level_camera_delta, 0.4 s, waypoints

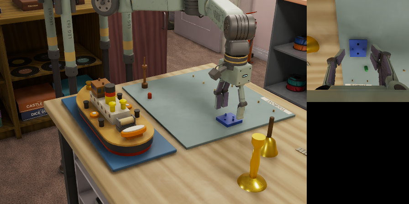R 228 534 997, 0 100 0, -51 0 86, 71. Base. Camera 587, 0 46 89, 100 0 0

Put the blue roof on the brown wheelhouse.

R500524501500501500500 B500500500
